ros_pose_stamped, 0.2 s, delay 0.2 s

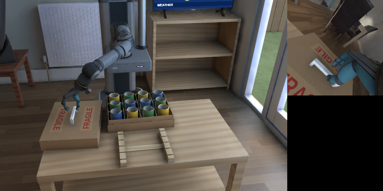R 577 -272 565, 0 0 -100, -7 -100 0, 31, tips 13 18 104, 17 61 105, 3 62 105. Base. Camera 1703 -87 1256, -86 13 -49, 14 99 0
pose: {position: {x: 0.5771, y: -0.2718, z: 0.5652}, orientation: {x: -0.999, y: 0.035, z: -0.001, w: 0.001}}
gripper: {position: 0.0313}
thumb: {thumb_x: 0.0129, thumb_y: 0.0176, thumb_z: 0.1039}
index: {index_x: 0.0175, index_y: 0.0614, index_z: 0.1050}
middle: {middle_x: 0.0035, middle_y: 0.0617, middle_z: 0.1049}
base: {forward: 0.0000, left: 0.0000, turn_left: 0.000}

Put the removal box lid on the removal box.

pose: {position: {x: 0.5762, y: -0.2714, z: 0.5386}, orientation: {x: -0.999, y: 0.035, z: -0.001, w: 0.001}}
gripper: {position: 0.0221}
thumb: {thumb_x: 0.0129, thumb_y: 0.0216, thumb_z: 0.1039}
index: {index_x: 0.0175, index_y: 0.0558, index_z: 0.1050}
middle: {middle_x: 0.0035, middle_y: 0.0561, middle_z: 0.1049}
